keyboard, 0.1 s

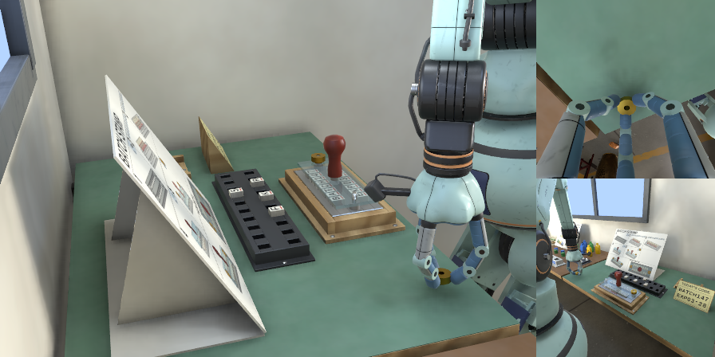R 209 451 735, 0 100 0, 70 1 71, 22, tips 0 -18 146, 17 10 147, -17 10 146. Base. Camera 1307, -2 38 92, 100 5 0

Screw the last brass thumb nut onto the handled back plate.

> a1 r19 w4 e2 x14
